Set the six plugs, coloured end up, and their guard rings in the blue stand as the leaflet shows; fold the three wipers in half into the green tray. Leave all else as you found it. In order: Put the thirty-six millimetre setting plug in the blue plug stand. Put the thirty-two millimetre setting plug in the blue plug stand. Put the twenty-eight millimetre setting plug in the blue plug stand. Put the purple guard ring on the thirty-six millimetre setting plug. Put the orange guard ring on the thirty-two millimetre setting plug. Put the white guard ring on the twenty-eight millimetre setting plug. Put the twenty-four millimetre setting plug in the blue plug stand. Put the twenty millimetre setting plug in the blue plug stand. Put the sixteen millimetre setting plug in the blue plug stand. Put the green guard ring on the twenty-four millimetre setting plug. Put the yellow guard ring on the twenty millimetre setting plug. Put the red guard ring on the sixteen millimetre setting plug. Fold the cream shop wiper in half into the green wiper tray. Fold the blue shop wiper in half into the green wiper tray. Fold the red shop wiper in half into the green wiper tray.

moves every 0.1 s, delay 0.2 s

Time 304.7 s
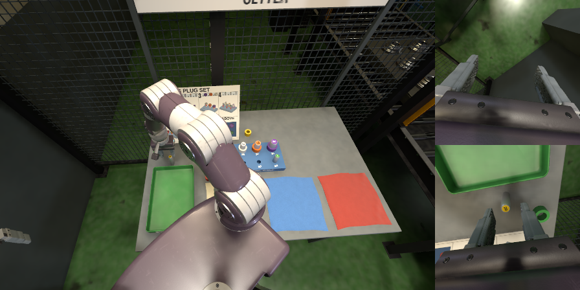C557 R442706368500600500400500494044e466590340 L346665262501600500427501432094e391557244 E457557

R502522500
R501517499
R501511499
R501505500
hold
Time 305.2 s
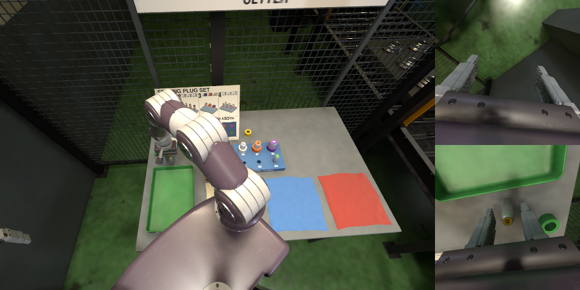C557 R443717368500600500400500494044e465599342 L346665261501600500427501432094e391557244 E457557

hold
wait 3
R502500500
hold
R501499500
hold
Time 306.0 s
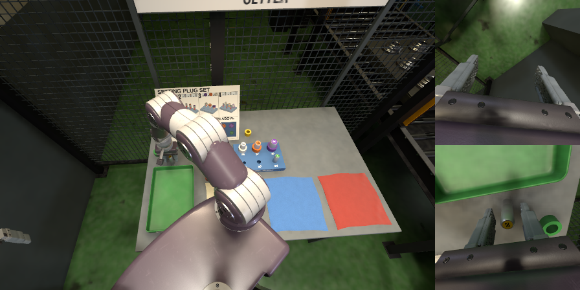C557 R443718369499600501400499494044e466599342 L346665261501600500427501432094e391557244 E457557

R501499500
R501499500500500500460
R501499500500500500460
R501499500500500500461
hold
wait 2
